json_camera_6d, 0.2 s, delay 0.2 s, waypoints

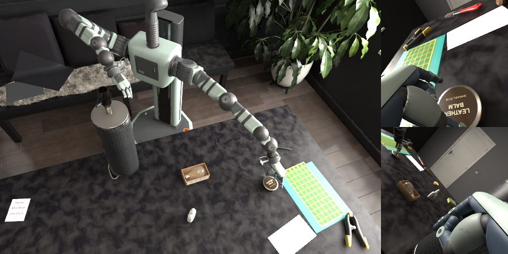R -283 -142 1227, 20 73 65, 55 46 -69, 0, tips 18 37 67, 14 41 105, 5 37 63, -8 34 56. L 399 266 1272, -22 76 62, -84 -47 28, 60, tips 13 10 103, 13 -89 104, 5 -36 62, -8 -34 55. Camera 1200, 7 -59 -81
{"right": {"position": [-0.283, -0.142, 1.227], "rotation": [0.810, -0.497, 0.311, 0.551, 0.465, -0.693], "gripper": 0.000, "thumb": [0.018, 0.037, 0.067], "index": [0.014, 0.041, 0.105], "middle": [0.005, 0.037, 0.063], "ring": [-0.008, 0.034, 0.056]}, "left": {"position": [0.399, 0.266, 1.272], "rotation": [-0.503, 0.452, -0.737, -0.835, -0.473, 0.280], "gripper": 0.060, "thumb": [0.013, 0.010, 0.103], "index": [0.013, -0.089, 0.104], "middle": [0.005, -0.036, 0.062], "ring": [-0.008, -0.034, 0.055]}}

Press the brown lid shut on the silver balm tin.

{"right": {"position": [-0.282, -0.142, 1.227], "rotation": [0.810, -0.497, 0.311, 0.551, 0.465, -0.693], "gripper": 0.000, "thumb": [0.018, 0.037, 0.067], "index": [0.014, 0.041, 0.105], "middle": [0.005, 0.036, 0.063], "ring": [-0.008, 0.034, 0.056]}, "left": {"position": [0.400, 0.255, 1.261], "rotation": [-0.567, 0.516, -0.642, -0.824, -0.350, 0.446], "gripper": 0.060, "thumb": [0.013, 0.010, 0.103], "index": [0.013, -0.089, 0.104], "middle": [0.005, -0.036, 0.061], "ring": [-0.008, -0.034, 0.055]}}
